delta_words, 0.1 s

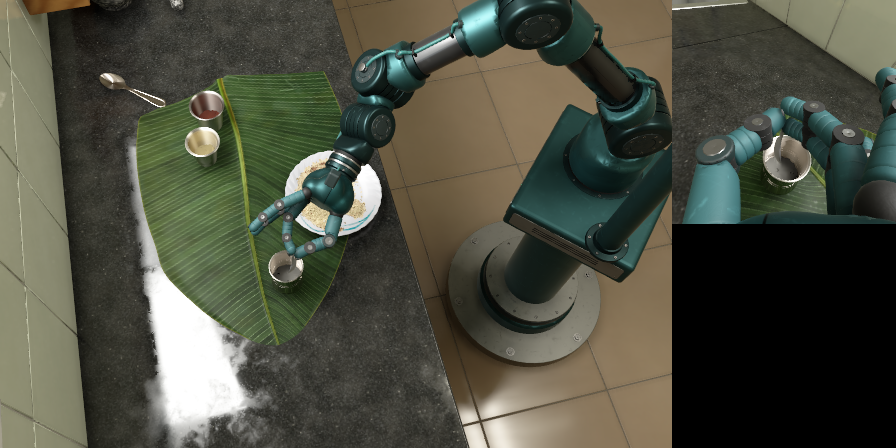R -44 1139 494, -49 26 -83, -87 -19 45, 0, tips 0 -9 143, 35 77 145, 12 5 146, -12 5 146, -35 78 145. Camera 2195, 2 90 43, 100 -2 0

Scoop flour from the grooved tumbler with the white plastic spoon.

R left 2 down 34 away 1 tipright 1t500520489i500500500m500483491r500483491l500500500
